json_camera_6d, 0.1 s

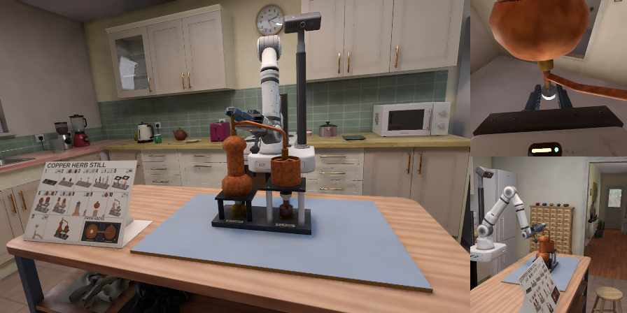R -7 -144 777, -67 -26 -69, 69 11 -72, 30. Base. Camera 402, -7 -98 -20
{"arm": {"position": [-0.007, -0.144, 0.777], "rotation": [-0.263, 0.959, -0.109, 0.690, 0.109, -0.715], "gripper": 0.030}, "base": [0.000, 0.000, 0.000]}

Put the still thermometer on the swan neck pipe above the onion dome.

{"arm": {"position": [-0.007, -0.142, 0.777], "rotation": [-0.264, 0.959, -0.108, 0.690, 0.109, -0.715], "gripper": 0.024}, "base": [0.000, 0.000, 0.000]}
